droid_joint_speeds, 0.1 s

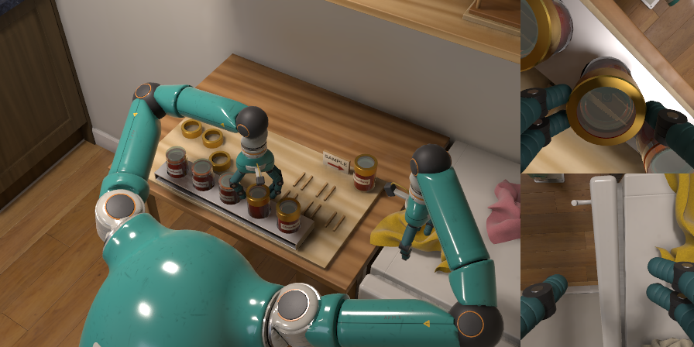R joints 132 103 -68 116 121 -111 49, 379 -336 213, 0 0 -100, 100 0 0, 63, tips 0 -41 146, 12 40 146, -12 40 147. L joints 119 57 -60 121 -73 100 -136, 392 77 106, 0 -1 -100, -66 75 -1, 55, tips 0 36 145, 12 -35 146, -12 -35 146. Torso joints 364. Base. Camera -513 -597 1383, 55 40 -73, 56 -83 -4

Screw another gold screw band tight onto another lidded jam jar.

[-0.01, 0.00, 0.00, 0.00, 0.00, 0.01, 0.00, 0.50, 0.000, 0.000, 0.000, 0.000, 0.000, 0.000, 0.000, 0.000, 0.000, 0.09, 0.03, -0.13, -0.03, 0.05, -0.09, 1.73, 0.52, 0.000, 0.028, 0.000, 0.000, -0.027, 0.000, 0.000, -0.027, 0.000, 0.002, 0.000, 0.000, 0.00]
